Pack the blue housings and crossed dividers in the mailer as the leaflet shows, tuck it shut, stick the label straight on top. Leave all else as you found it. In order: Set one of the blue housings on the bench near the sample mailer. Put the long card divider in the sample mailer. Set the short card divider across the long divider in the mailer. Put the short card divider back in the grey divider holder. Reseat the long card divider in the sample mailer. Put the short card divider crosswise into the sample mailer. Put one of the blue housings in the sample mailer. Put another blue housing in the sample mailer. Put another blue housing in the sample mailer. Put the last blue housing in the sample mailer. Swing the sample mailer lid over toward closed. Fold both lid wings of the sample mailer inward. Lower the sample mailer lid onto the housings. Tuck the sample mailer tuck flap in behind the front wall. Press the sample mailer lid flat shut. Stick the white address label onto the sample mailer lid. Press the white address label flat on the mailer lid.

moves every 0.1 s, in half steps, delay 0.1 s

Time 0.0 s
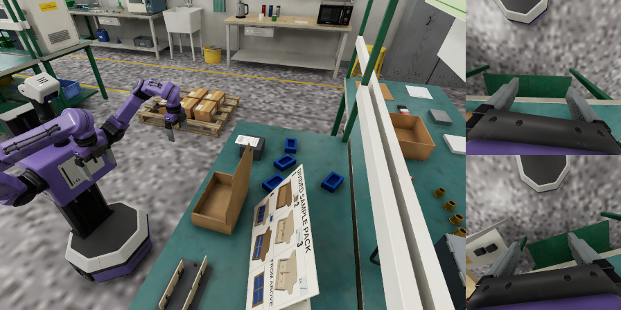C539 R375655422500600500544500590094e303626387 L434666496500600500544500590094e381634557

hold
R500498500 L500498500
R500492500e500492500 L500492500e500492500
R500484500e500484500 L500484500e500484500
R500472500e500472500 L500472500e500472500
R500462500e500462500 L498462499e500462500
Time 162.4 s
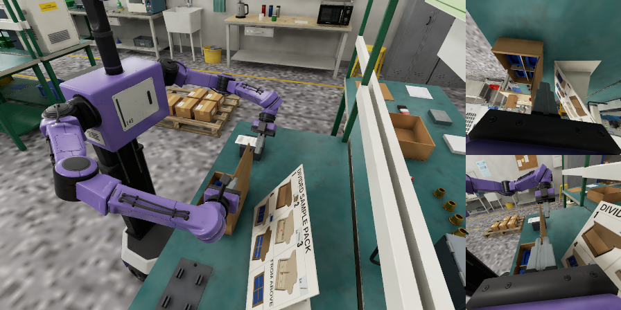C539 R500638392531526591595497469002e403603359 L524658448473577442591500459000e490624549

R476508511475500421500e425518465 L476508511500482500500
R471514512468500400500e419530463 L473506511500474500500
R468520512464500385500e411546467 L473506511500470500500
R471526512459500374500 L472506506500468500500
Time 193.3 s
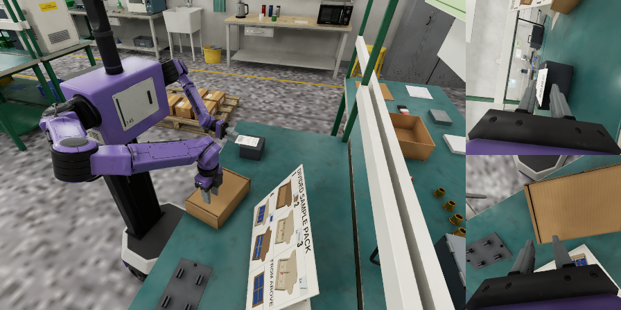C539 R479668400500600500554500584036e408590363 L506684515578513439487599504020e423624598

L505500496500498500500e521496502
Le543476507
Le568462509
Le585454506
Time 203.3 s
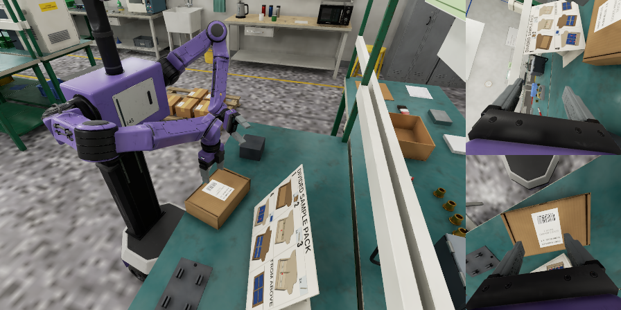C539 R480663425500600500557500582080e418585373 L514649472560520422482598511080e481567560

hold
hold
hold
hold
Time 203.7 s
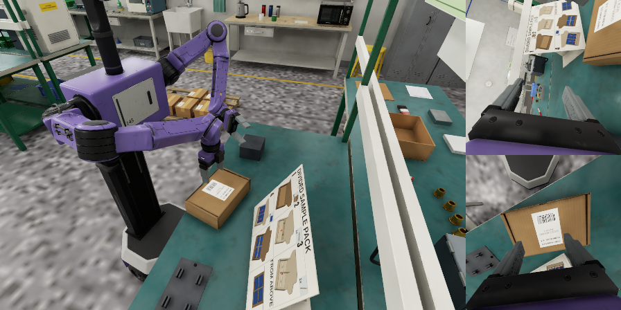C539 R480663425500600500557500582080e418585373 L514649472560520422482598511080e481567560

done
